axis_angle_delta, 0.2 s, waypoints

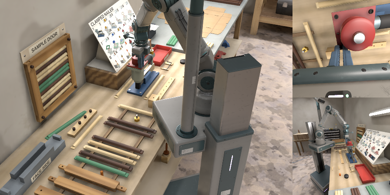R 442 187 191, 0 0 -100, 71 -71 0, 7. Base. Camera -1114 654 1179, 77 -24 -59, -31 -95 -1

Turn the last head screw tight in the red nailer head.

position: -0.1 0.1 0.0; rotation: 0.00 0.00 -1.00 23.8; gripper: 0.0
base: 0.0 0.0 0.0
